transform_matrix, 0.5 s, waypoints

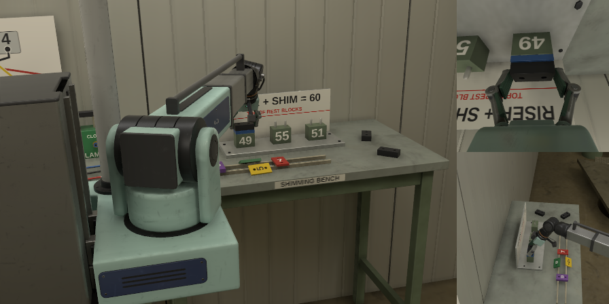R 378 786 91, 1 50 -87, -100 1 0, 73. Base. Camera -3 -839 578, 18 93 -33, 98 -21 -4
matrix: -0.011 -1.000 0.007 0.378 -0.865 0.013 0.501 0.786 -0.501 0.000 -0.865 0.091; gripper: 0.073
base: 0.000 0.000 0.000

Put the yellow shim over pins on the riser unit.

matrix: 0.009 -1.000 0.007 0.377 -0.842 -0.004 0.539 0.695 -0.539 -0.010 -0.842 0.101; gripper: 0.082
